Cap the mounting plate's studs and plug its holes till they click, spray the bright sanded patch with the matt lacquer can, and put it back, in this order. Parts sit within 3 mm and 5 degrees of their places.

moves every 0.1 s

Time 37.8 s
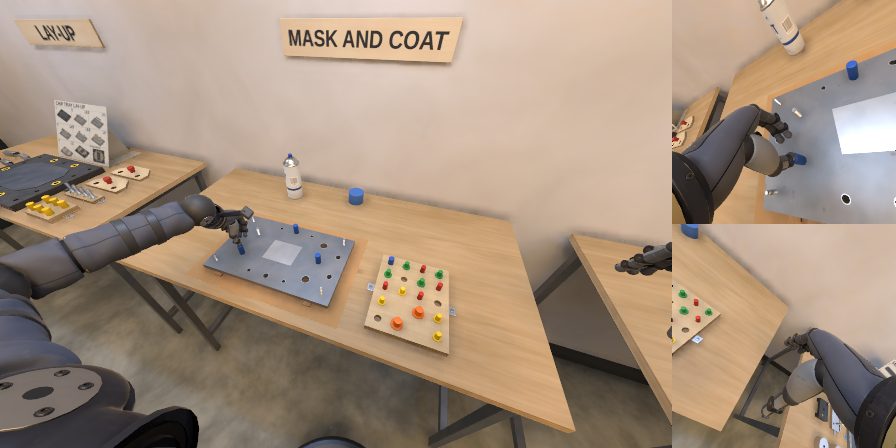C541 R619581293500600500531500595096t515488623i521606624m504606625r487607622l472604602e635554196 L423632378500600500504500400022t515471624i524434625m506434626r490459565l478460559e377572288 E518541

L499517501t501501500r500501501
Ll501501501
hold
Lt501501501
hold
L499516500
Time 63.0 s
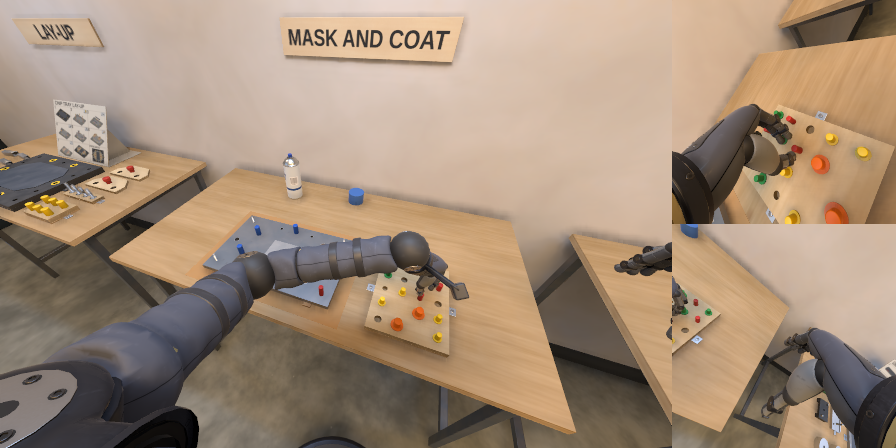C541 R619581293500600500531500595096t515488623i521606624m504606625r487607622l472604602e635554195 L557633330500600499420499440019t516470624i523436626m507436625r490459566l479461560e457599316 E518541

L499523501
L498516500e497504498
L499508500
hold
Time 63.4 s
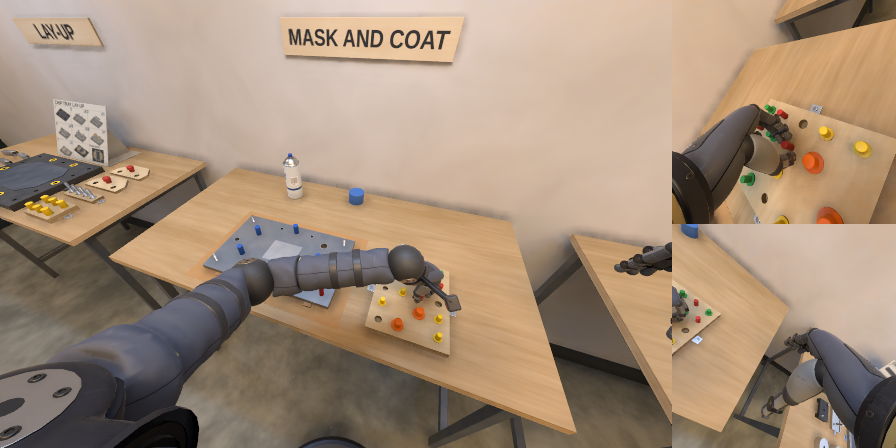C541 R619581293500600500531500595096t515488623i521606624m504606625r487607622l472604602e635554195 L557640330500600500419500441019t516470624i523436626m507436625r490459566l479461560e457602314 E518541

hold
hold
L499500500t499495500i500506500m500505500
L499501500
Lt500495500i500506500m500506500
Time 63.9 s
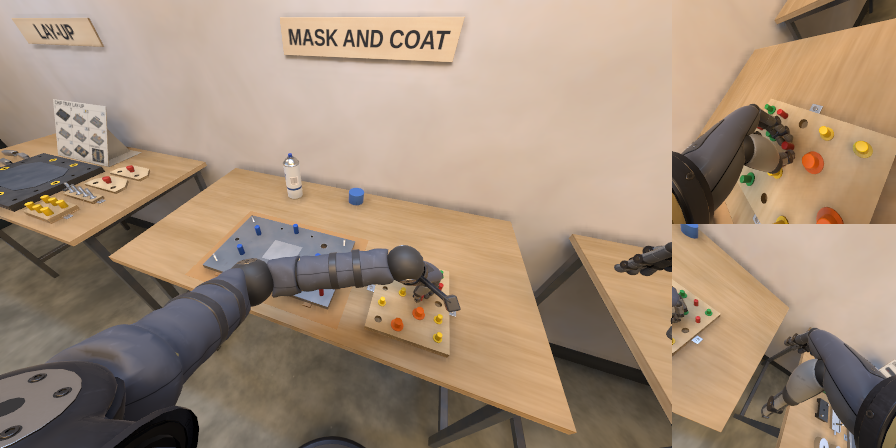C541 R619581293500600500531500595096t515488623i521606624m504606625r487607622l472604602e635554195 L557640330501600500419501441011t515466624i523441626m507440626r490459566l479461560e456602314 E518541

Lt500495500i500506500m500506500
Lt500495500i500506500m500501500
L500499500t500500499i500507499
L500494500t501494498i499503498m499504498r500500499
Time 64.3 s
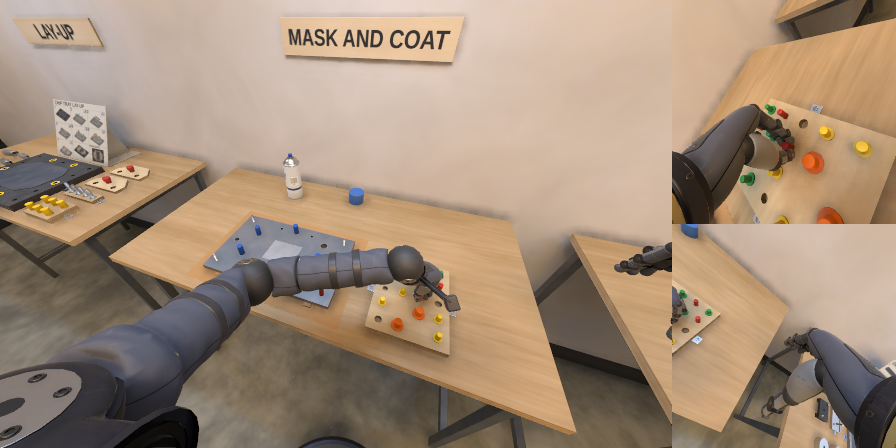C541 R619581293500600500531500595096t515488623i521606624m504606625r487607622l472604602e635554195 L557640330500600500419500441007t515466625i524446626m507441626r490459566l479461560e456602314 E518541

L500487500t501489496i499504498m499507497r500500497l500500498
L500475500t502487496i499502498m499507497
L498466501t501489497i499504499r500500497l501500497
L490463510499498500500i499505498r500500497
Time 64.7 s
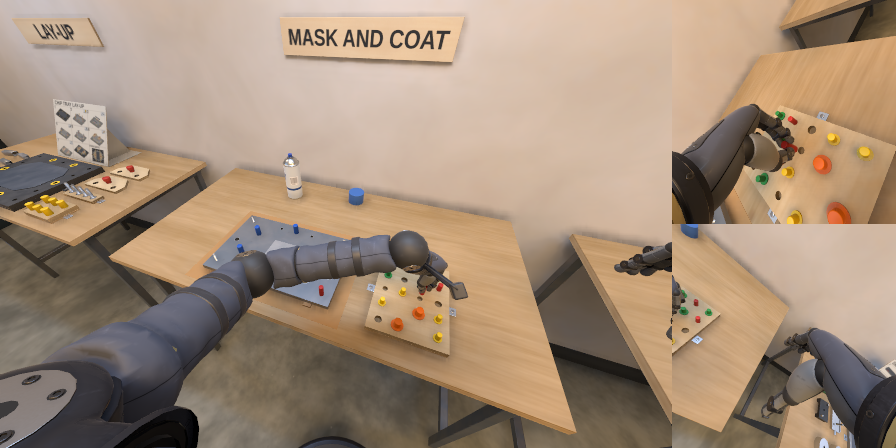C541 R619581293500600500531500595096t515488623i521606624m504606625r487607622l472604602e635554195 L556629331501600500420501441004t516463624i524444626m506443626r490459563l479461557e457598316 E518541

L479468520499495500500t500491497l501499497
L470480530500492500500r500500497
L464493535500490500500
L462498538500488500500r500500497l500500498e471495503
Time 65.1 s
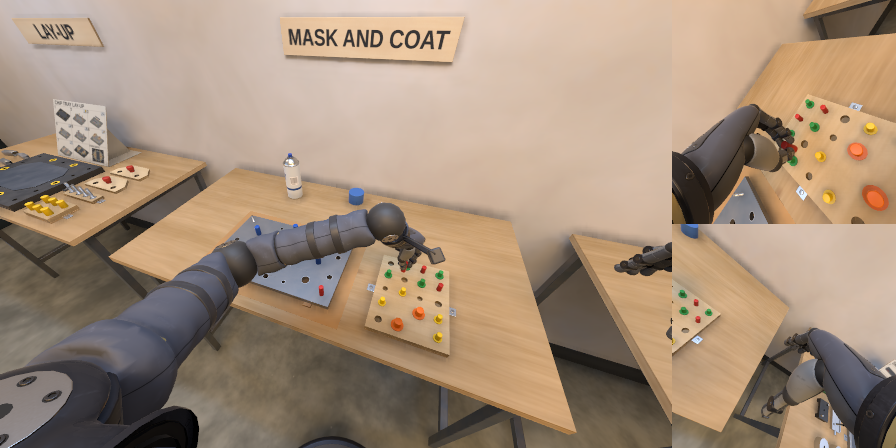C541 R619581293500600500531500595096t515488623i521606624m504606625r487607622l472604602e636554195 L543621344501600500428500431004t516463624i524445625m506443625r491459560l479460555e449594319 E518541

L462499538500486501500e473493503
L463498538500486501500
L463498537500486500500t499491497r499499498l500499498
L462499537500486500500
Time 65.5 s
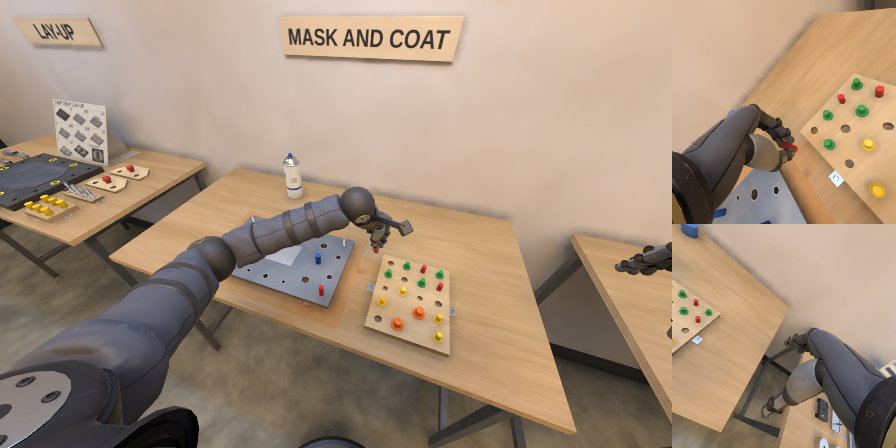C541 R619581293500600500531500595096t515488623i521606624m504606625r487607622l472604602e635554195 L527620360501600500444500417004t515463624i524445625m506443625r490459558l479460552e437591320 E518541

L462499538500486500500
L463499537500487500500r500499499l500499499
L464500535501489500500
L471504529501492500500
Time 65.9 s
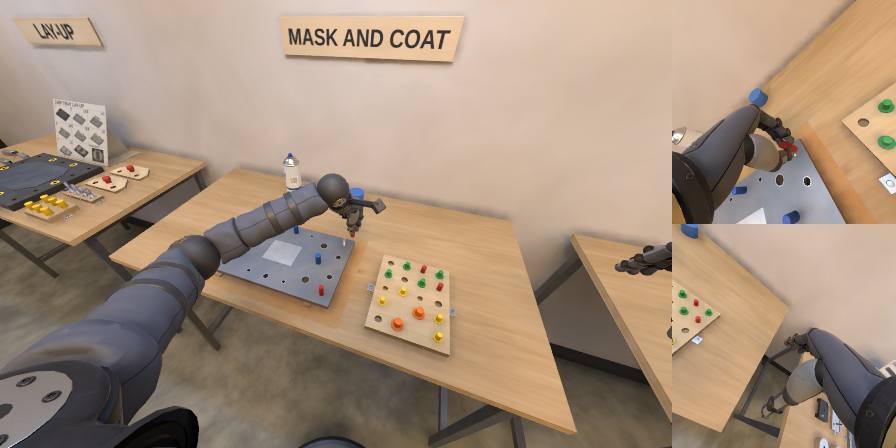C541 R619581293500600500531500595096t515488623i521606624m504606625r487607622l472604602e635554195 L511620376501600500460500408004t515463624i524446625m506443625r490458557l478459551e430590319 E518541

L479510521500495500500r500499499
L488514512e495501498
L496514504e497502498
L499509500e499501499
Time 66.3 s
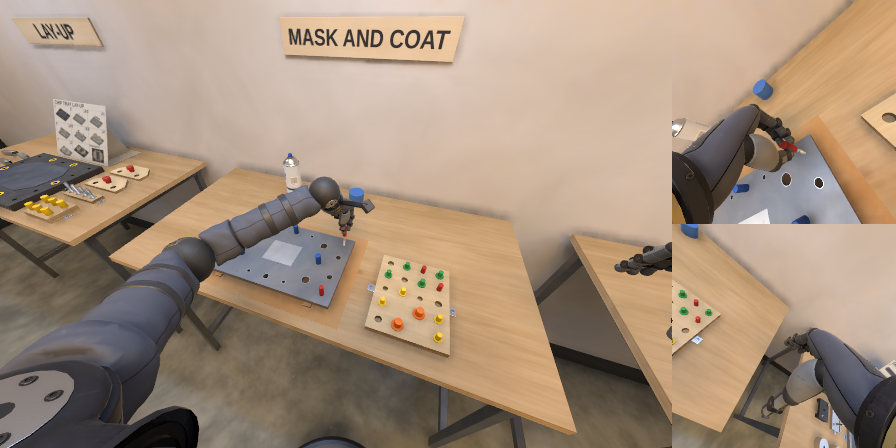C541 R619581293500600500531500595096t515488623i521606624m504606625r487607622l472604602e636554195 L507626380501600500462500407004t515463624i524446625m506443625r490457556l478458551e428590318 E518541

hold
hold
hold
L500501501
L500503502
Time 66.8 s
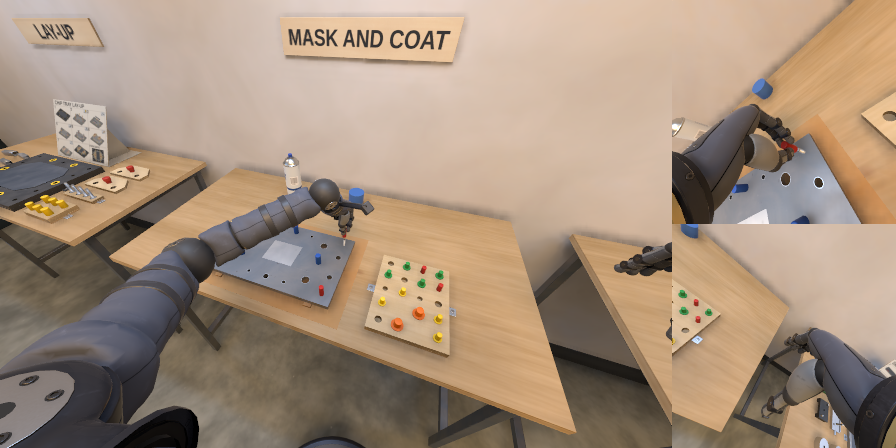C541 R619581293500600500531500595096t515488623i521606624m504606625r487607622l472604602e635554195 L506627381501600500462500407004t515463624i524446625m506443625r490457556l478458551e427591318 E518541

L501504502
L501505501
L500506500
L500506499
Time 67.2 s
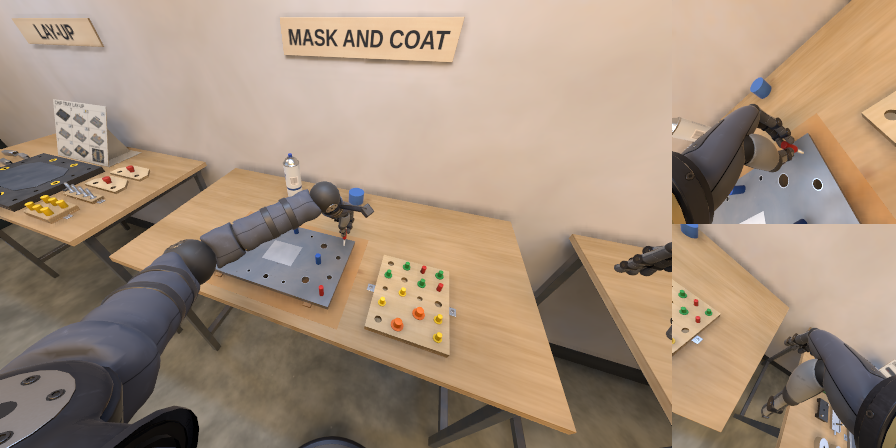C541 R619581293500600500531500595096t515488623i521606624m504606625r487607622l472604602e635554195 L507629381501600500462500407004t515463624i524446625m506443625r490457556l478458551e428591318 E518541

L500505500
L500506500
L500506500
L500505500
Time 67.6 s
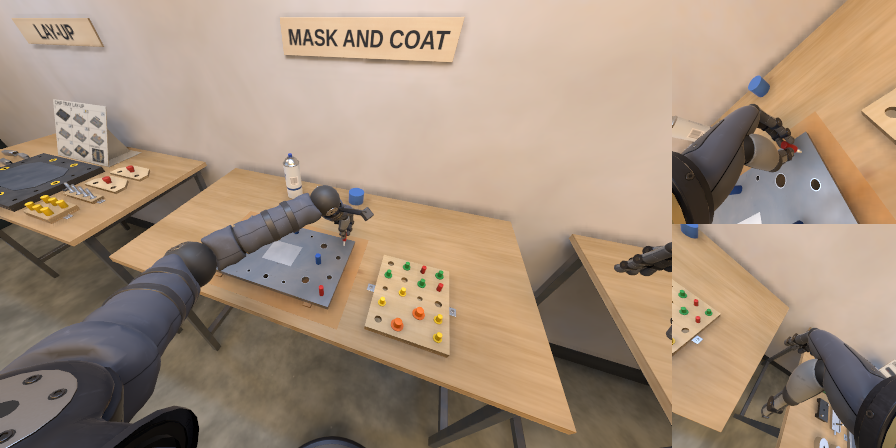C541 R619581293500600500531500595096t515488623i521606624m504606625r487607622l472604602e635554195 L507632381501600500462500407004t515463624i524446625m506443625r490457556l478458551e428593317 E518541

hold
hold
hold
L500505499
L500509499t500493498i499504499m500505498
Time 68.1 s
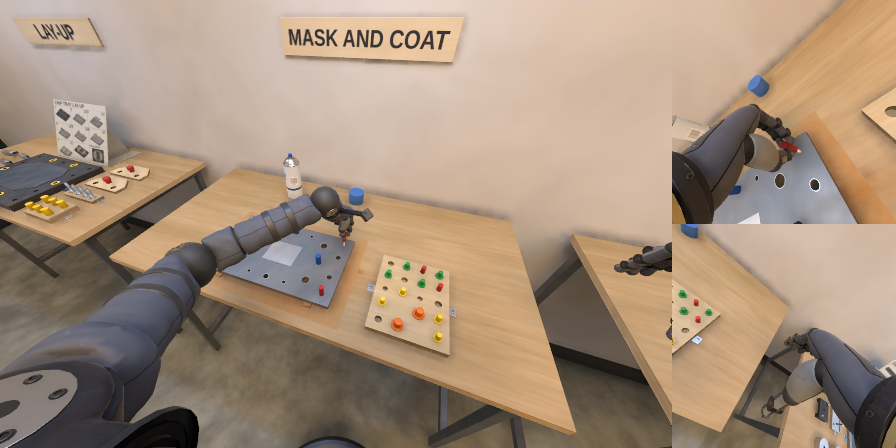C541 R619581293500600500531500595096t515488623i521606624m504606625r487607622l472604602e635554195 L507633381501600500462500407004t515463624i524446625m506443625r490457556l478458551e428593317 E518541

L500510499t500498499i500501499m500502499
L500508500t500501500i500499500m500499500
L500506500t500502500i500498500m500498500
Lt500503500i500496500m500496500
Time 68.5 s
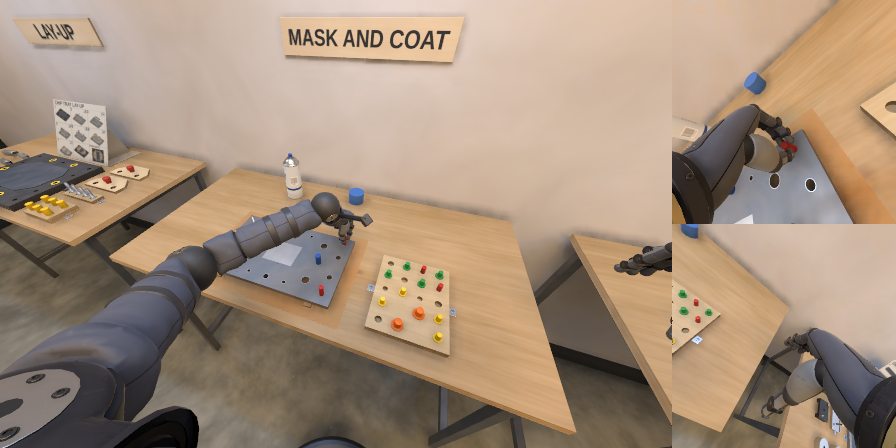C541 R619581293500600500531500595096t515488623i521606624m504606625r487607622l472604602e635554195 L507636381501600500462500407007t515465624i524444625m506441626r490457556l478458551e428595316 E518541

Lt500504500i500495500m500496500
L499497500t500505500i500493500m500495500r500500503l500500503
L499489500t500503500m500497500r500501504l500501503
L500481502r500502507l501502506
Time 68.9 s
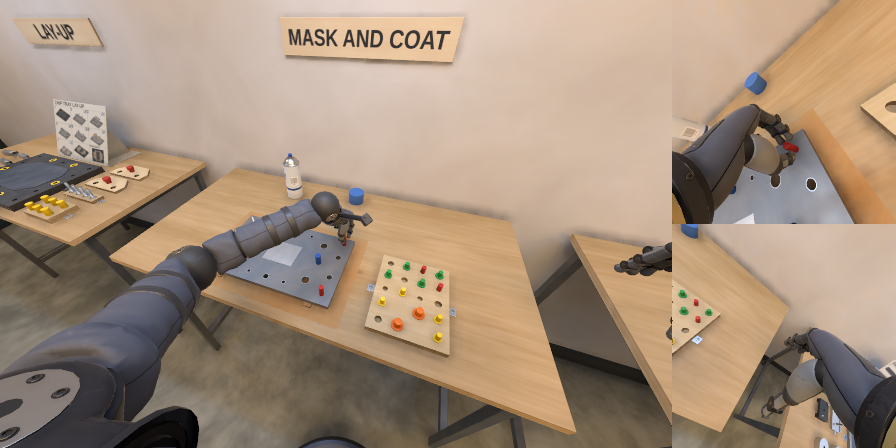C541 R619581293500600500531500595096t515488623i521606624m504606625r487607622l472604602e635554195 L506635381501600500462500407018t515470624i524437625m506436626r490458558l478459553e428594317 E518541

L503485508r500501504l500501504
L505495512r500500504l500500503
L504504509r500500502l500500502
L502508504r500500502
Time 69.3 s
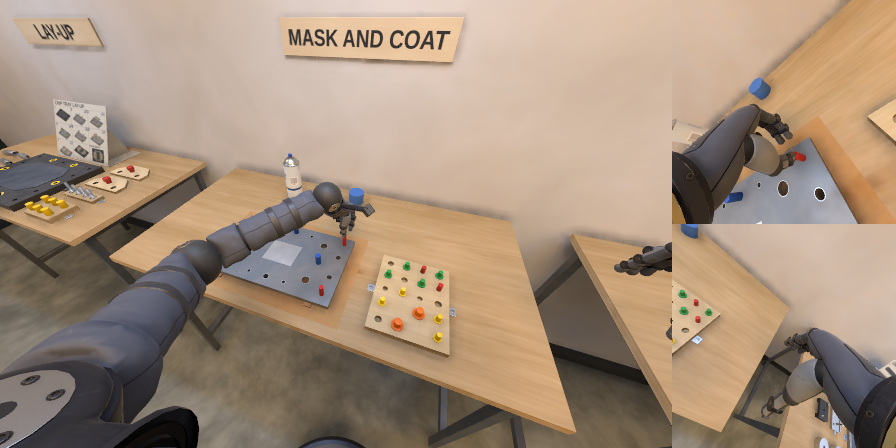C541 R619581293500600500531500595096t515488623i521606624m504606625r487607622l472604602e635554195 L508632384501600500462500407019t515470624i524436625m506436626r490459564l478460557e431592318 E518541

L500510500r500500502
L499511500r500500502l500500501
L499514500r500501501
L499516500t501500501
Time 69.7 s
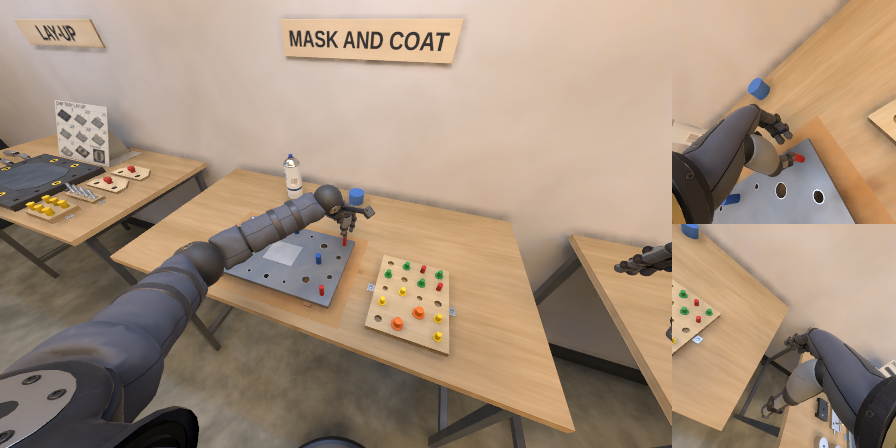C541 R619581293500600500531500595096t515488623i521606624m504606625r487607622l472604602e636554196 L509633386501600501462501407019t514470624i524436625m506436626r490459566l478460559e432593319 E518541

L499517501m501500500l501501501
hold
hold
L498510501t503500501
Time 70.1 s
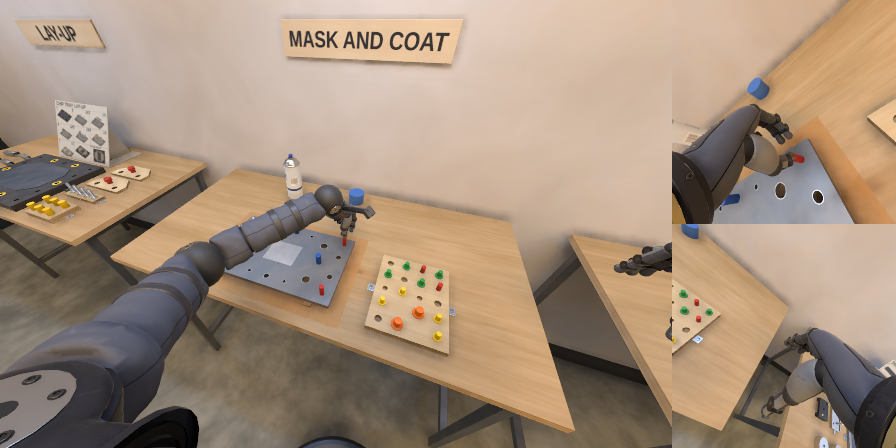C541 R619581293500600500531500595096t515488623i521606624m504606625r487607622l472604602e636555196 L509633386501600500462501407019t514470624i524436625m507436626r490460566l479461560e432593319 E518541

L499502500
L505488496
L513474490e504490506
L526474480501504500500t500500499e510490507
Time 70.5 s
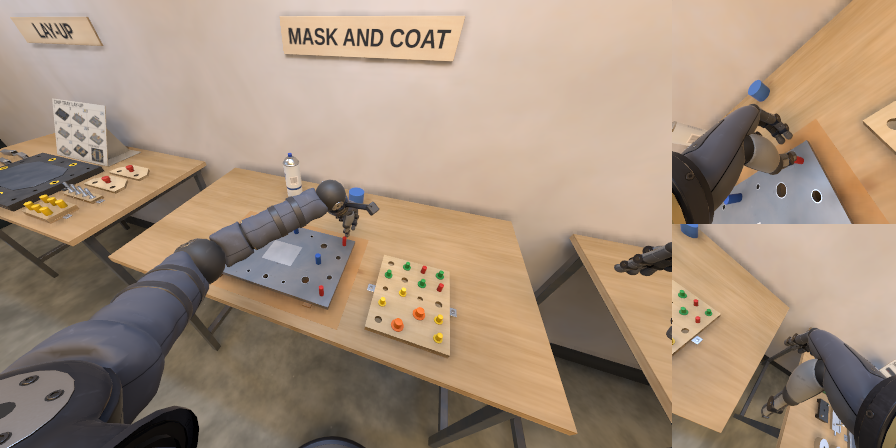C541 R619581292500600500531500595096t515488623i521606624m504606625r487607622l472604602e636554195 L511628382501600499462500407019t516470625i524436625m507436626r490460566l479461560e432591319 E518541

L537486471501509500500t499500499
L543495468500511500500
L543499469500511500500
L542500469500512500500
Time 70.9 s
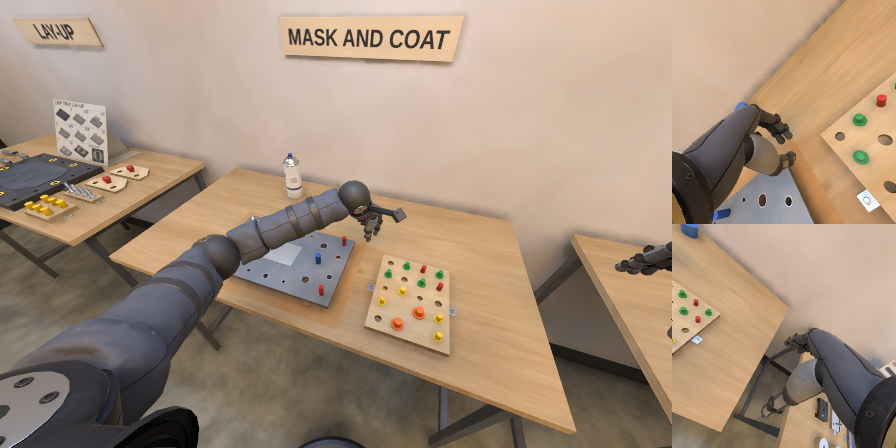C541 R619580293500600500531500595096t515488623i521606624m504606625r487607622l472604602e635554195 L528624370501600500449501414019t515470624i524436625m507436626r490460566l479461560e441591321 E518541

L542501468500513500500
L543500468500513500500
L543500468500513500500e529498500
L543500468500513500500
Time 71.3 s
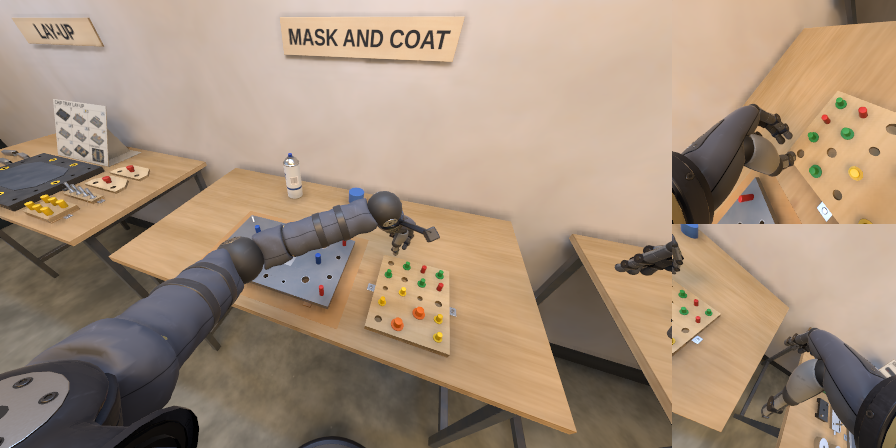C541 R619580293500600500531500595096t515488623i521606624m504606625r487607622l472604602e636554195 L547624356500600500434500425019t515470624i524436625m507436626r490460566l479461560e453592320 E518541

L542500469500512500500
L542500469500511500500
L541501469500509499500
L535513473500507499500
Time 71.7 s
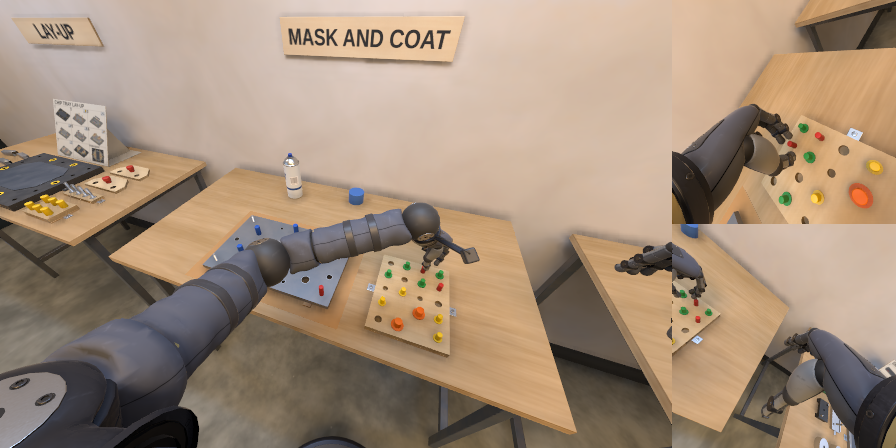C541 R619581293500600500531500595096t515488623i521606624m504606625r487607622l472604602e635554195 L565624343500600500422500437019t515470624i524436625m507436626r490460566l479461560e467591318 E518541

L527525480500505500500
L514530490
L504529497
L499523500e498508496
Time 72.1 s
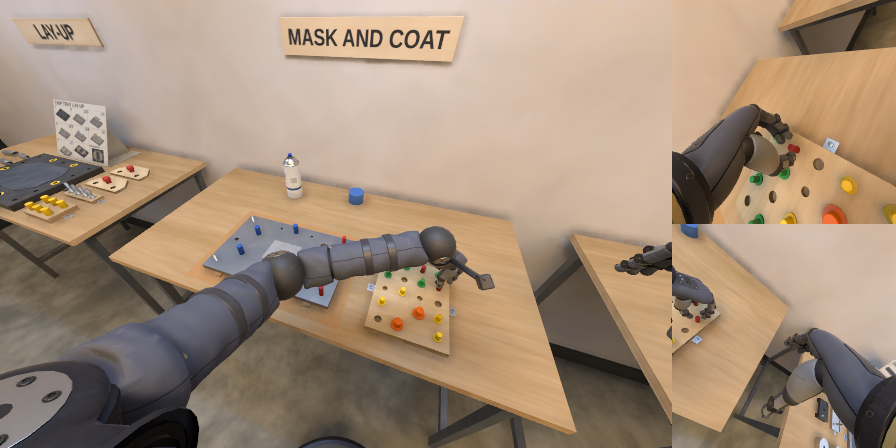C541 R619581293500600500531500595096t515488623i521606624m504606625r487607622l472604602e635554195 L572634337500600500419500441019t515470624i524436625m507436626r490460566l479461560e473596314 E518541

L499515500e498504498
L499508501e499502499
hold
L500500500
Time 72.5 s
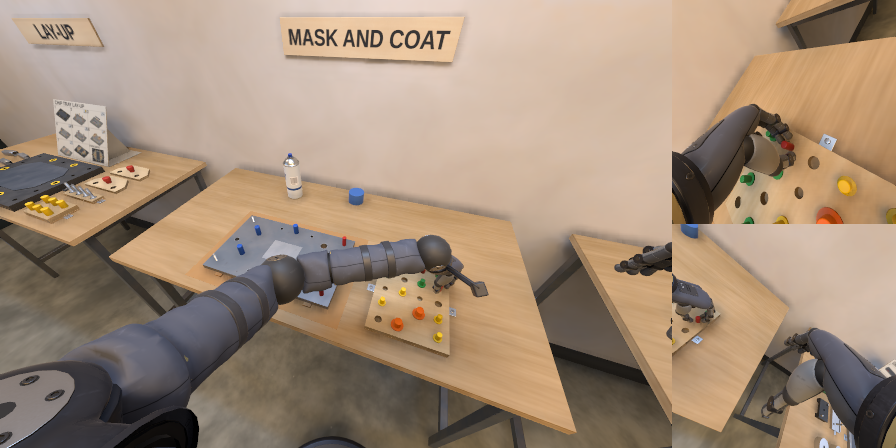C541 R619581293500600500531500595096t515488623i521606624m504606625r487607622l472604602e635554195 L572640337500600500420500441019t515470624i524436625m507436626r490460566l479461560e472597313 E518541

hold
Lt500497500i499504500m500505500
L500500500t500496500i499505500m500506500
L500501501
Lt500496500i500505500m500506499
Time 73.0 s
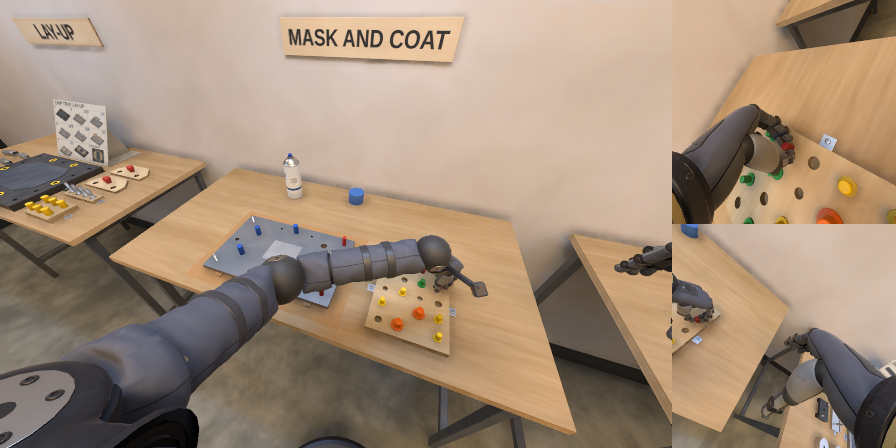C541 R619581293500600500531500595096t515488623i521606624m504606625r487607622l472604602e635554195 L572641337500600500420500441011t516467624i523441625m507441626r490460566l479461560e472598313 E518541

L500500500t499496500i500505500m500506499
Lt499501500i500505500m500501500
L500499500i500505500
L500494500t500497499i500502500m499502499
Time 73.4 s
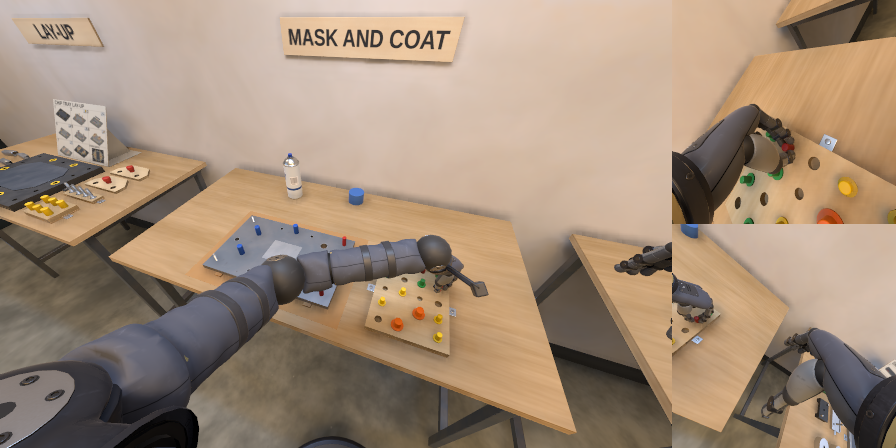C541 R619581293500600500531500595096t515488623i521606624m504606625r487607622l472604602e635554195 L572640337500600500420500441009t515468625i524446626m507443626r490460566l479461560e472598313 E518541

L499485500t501490498i500502499m499505498r500500499l500500499
L499473500t501486496i499502498m499507497r500500497l500500497
L497464500t501490497
L484464502499498500500t500491497i499504498m500507497r500500497l501500497
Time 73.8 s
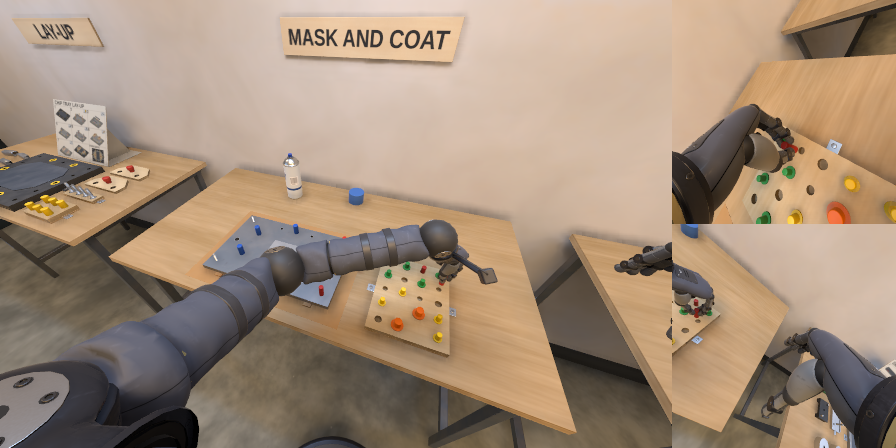C541 R619581293500600500531500595096t515488623i521606624m504606625r487607622l472604602e635554195 L571628337501600500420501440004t516464624i524445625m506443626r490460563l479461557e472594315 E518541

L468471505499496500500r500500497l501499497
L454483507500495500500i499505498e460498511
L447493509500494500500t499490497m499508497r500500497l500500498e453502508
L445500509500492500500t500488496i498506498m499508496r500500497l500500498e452505504
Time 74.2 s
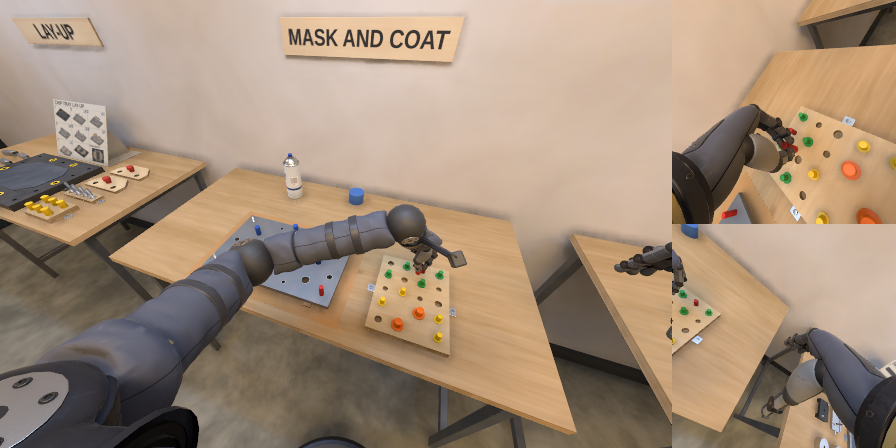C541 R619581292500600500531500595096t515488623i521606624m504606625r487607622l472604602e636554195 L551621341501600500425501434004t516464624i524446625m506444626r491460560l479460554e457593319 E518541

L445501508499491501500t500487496m499509496l500500498e452504500
L446500508499490501500m500508496r500499498l500499498
L446499509500490500500t499487496
L445500509500489500500r499499499l500499499
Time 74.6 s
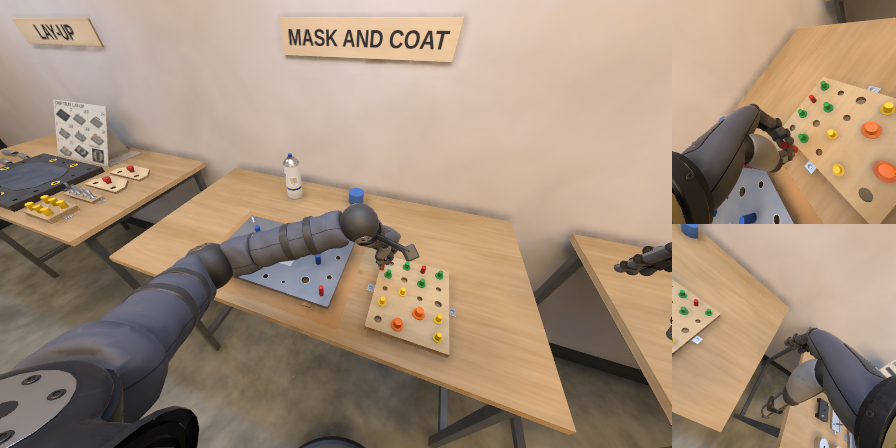C541 R619581293500600500531500595096t515488623i521606624m504606625r487607622l472604602e635554195 L528621344501600500436501423004t516464624i523446625m506444626r491459558l479460552e436594318 E518541

L445500509500489501500t499489497i499505498m500507497r499499499l500499499
L446500509499489501500t499488496m500508496
L446500509499488500500t499489496m500507496r500499499l500499499e455492487
L446499509500488500500t499491497i499503499m499506497r500499499
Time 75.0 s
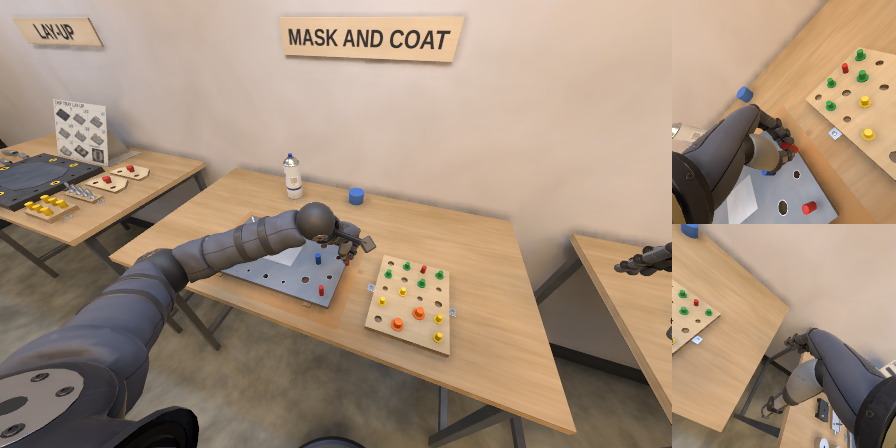C541 R619581292500600500531500595096t515488623i521606624m504606625r487607622l472604602e635554195 L504621348501600500450501413004t516464624i523446625m507444626r490459557l478458551e416593313 E518541

L445499508500488501500m499506497r500498499
L445500508500487501500
L446500509500487500500t499491497
L446499509500488500500
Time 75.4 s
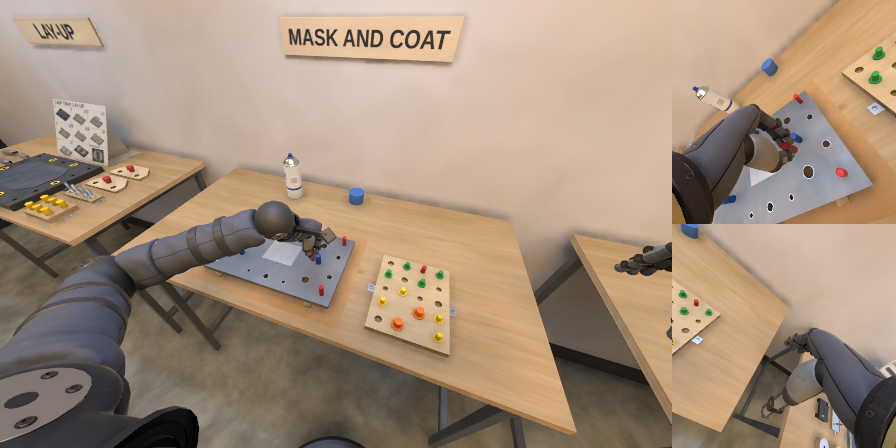C541 R619581293500600500531500595096t515488623i521606624m504606625r487607622l472604602e636554195 L481621352501600501468501405004t515464624i523446625m506444626r490457556l478458551e399588304 E518541

L446499508499488500500
L446500508499488501500
L446500509500488501500e468473475
L446499509500488500500
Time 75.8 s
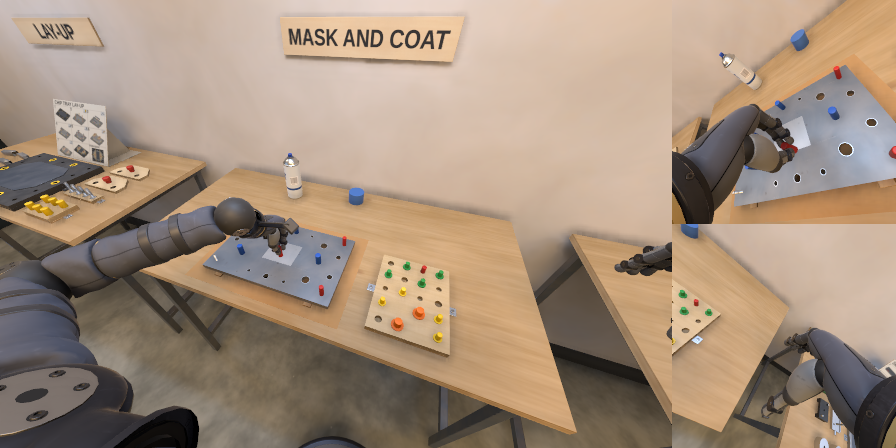C541 R619581293500600500531500595096t515488623i521606624m504606625r487607622l472604602e636554195 L457621356500600500485500401004t515464624i523446625m506444626r490457556l478458551e384578294 E518541

L446499509500488500500
L446499509500489500500
L446499509500490501500
L445499509500491501500
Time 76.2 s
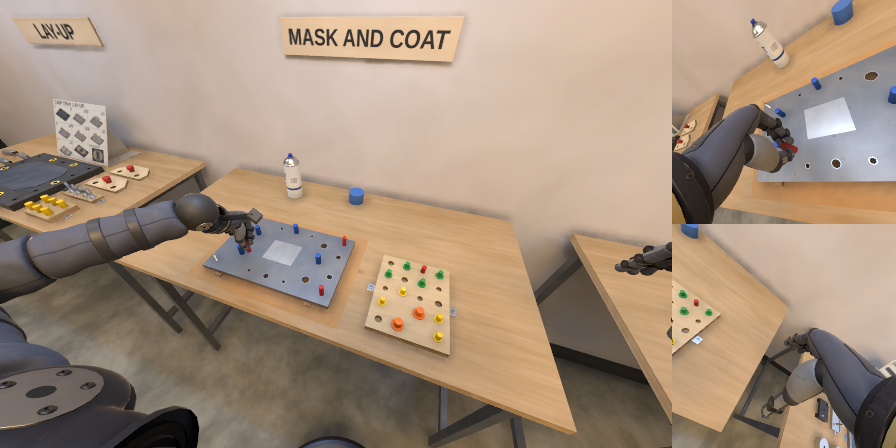C541 R619581293500600500531500595096t515488623i521606624m504606625r487607622l472604602e636554195 L437620359500600500499500400004t515464624i523446625m506444626r490457556l478458551e374566283 E518541

L446500508500491500500
L447499508500492500500t498491497
L450500508500493500500
L458505506500495500500
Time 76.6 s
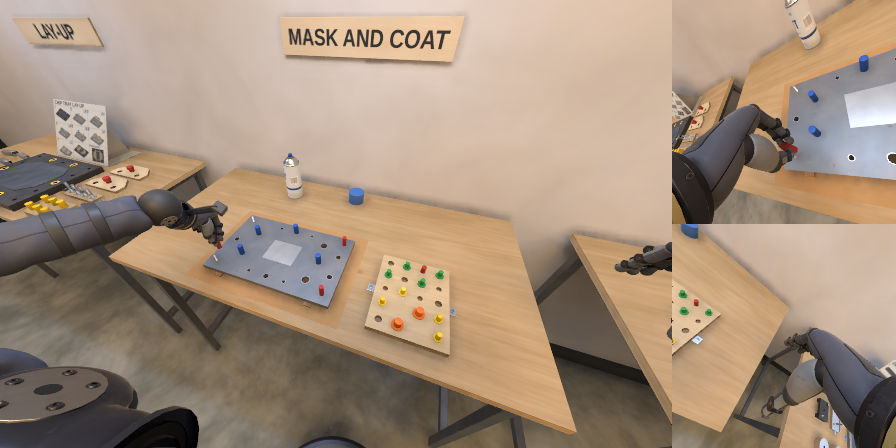C541 R619581293500600500531500595096t515488623i521606624m504606625r487607622l472604602e636554195 L412620363501600500512500401004t515464624i523446625m506444626r490457556l478458551e370555274 E518541

L469511505500496500500
L483514503t499490497i500504498m500508497
L493514501
L499509500
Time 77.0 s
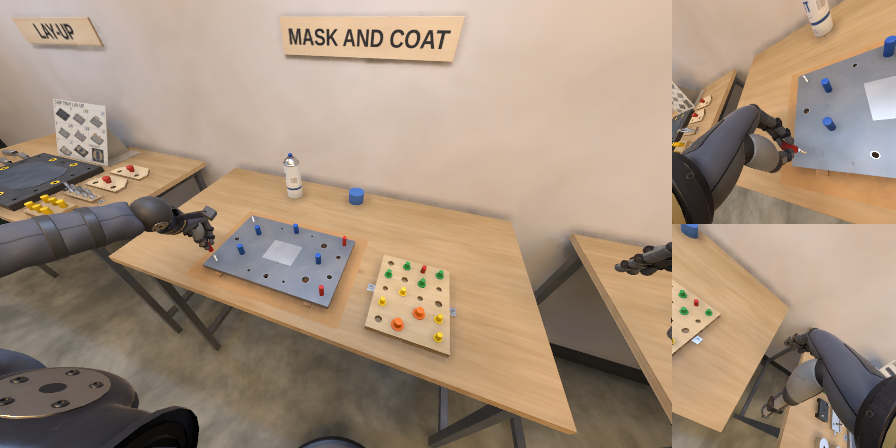C541 R619581293500600500531500595096t515488623i521606624m504606625r487607622l472604602e636554195 L405626364501600500515500401004t515464624i524447624m507444626r490457556l478458551e369553273 E518541

Li499503499
hold
L500500500
hold
L499502501
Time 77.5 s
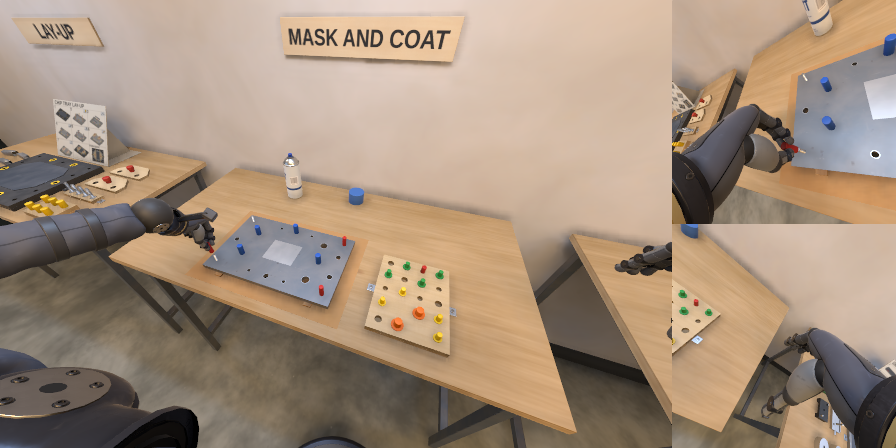C541 R619581293500600500531500595096t515488623i521606624m504606625r487607622l472604602e636554195 L405626364500600500515500401004t515464624i523446625m507444626r490457556l478458551e369554273 E518541

L499504502
L499505502
L499505501
L500505500
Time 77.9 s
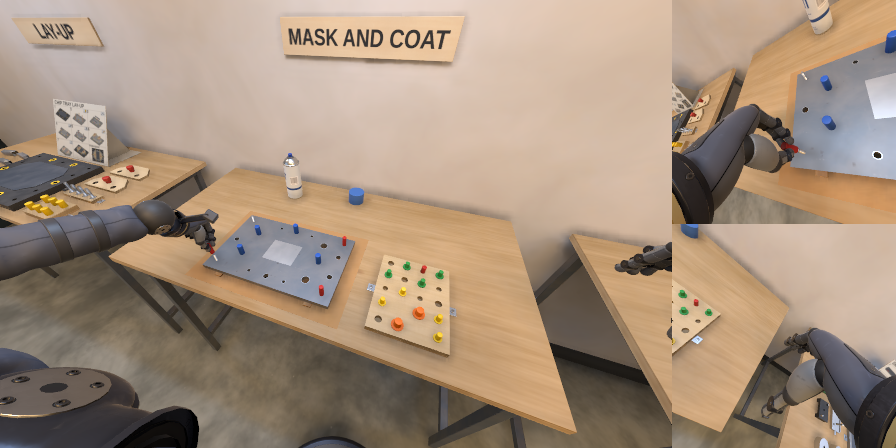C541 R619581293500600500531500595096t515488623i521606624m504606625r487607622l472604602e636554195 L405628365501600500515500401004t515464624i523446625m507444626r490457556l478458551e370555274 E518541

L500506500
L500506500
L500505500
L500505500
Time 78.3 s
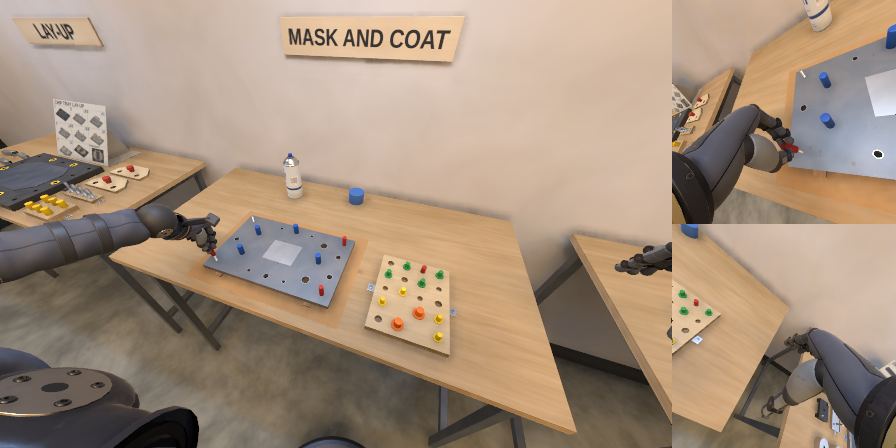C541 R619581293500600500531500595096t515488623i521606624m504606625r487607622l472604602e636554195 L405631365500600500515500401004t515464624i523446625m507444626r490457556l478458551e370556274 E518541

L500505500t500489497m499509495
hold
hold
hold
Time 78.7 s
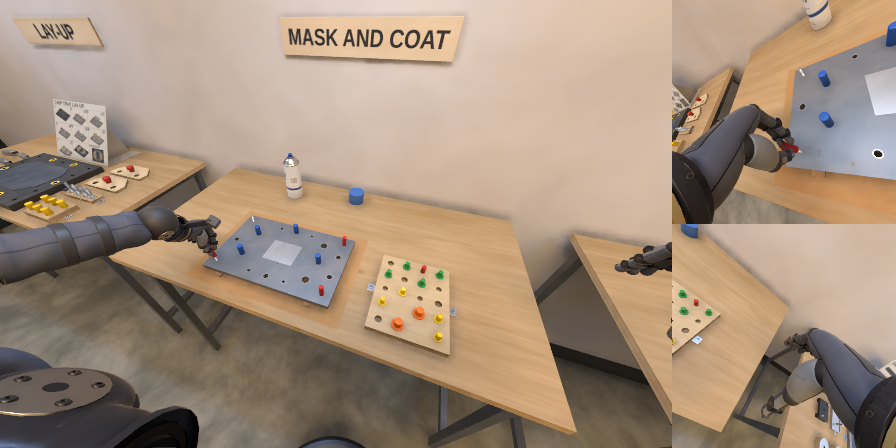C541 R619581293500600500531500595096t515488623i521606624m504606625r487607622l472604602e635554195 L405632365501600500515500401004t515464624i523446625m506444626r490457556l478458551e370556275 E518541

L501505500
L501509500t500492497i499503499m500506497
L501510500t500497499i500501500m500502499
L500508500t500501500i500499500m500499500
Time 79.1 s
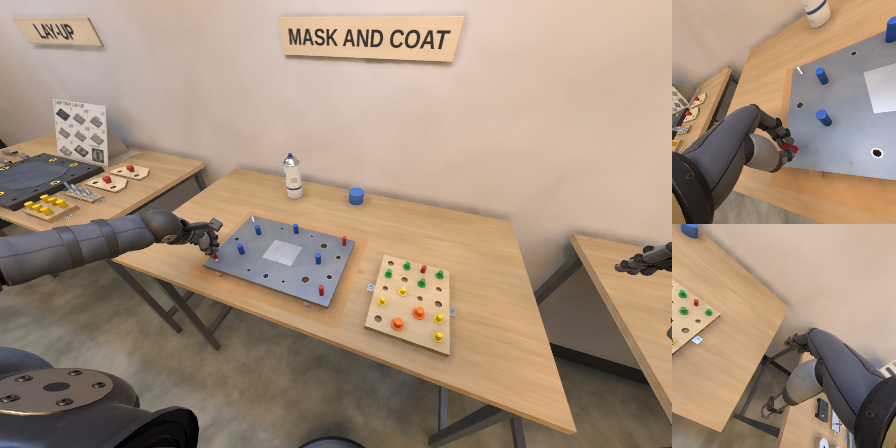C541 R619581293500600500531500595096t515488623i521606624m504606625r487607622l472604602e636554195 L405635365500600500515500401005t515465624i523446625m506444626r490457556l478458551e370558275 E518541

L500506500t500502500i500498500m500498500
L500503500t500503500i500496500m500497500
Lt500504500i500495500m500496500
L500497500t500505500i500493500m500494500r500502504l500502504
